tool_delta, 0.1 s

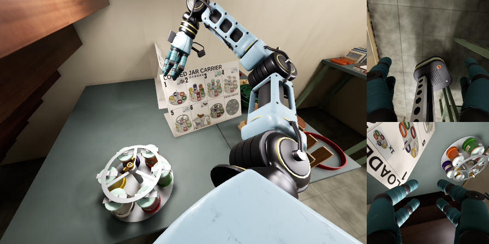R -52 218 468, -45 85 -28, 23 -19 -95, 29, tips 19 -23 131, 19 23 131, -19 23 131, -19 -23 131. L -450 382 -343, 0 100 0, -29 1 96, 112, tips 19 66 131, 19 -66 131, -19 -66 131, -19 66 131. Base. Head -47 46. Camera 515, 0 72 69, 100 0 0

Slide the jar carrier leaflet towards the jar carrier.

R500501500500500500501t500500500i500500500m500501500r500500500 L500499500500500500500 B513489470 E501500
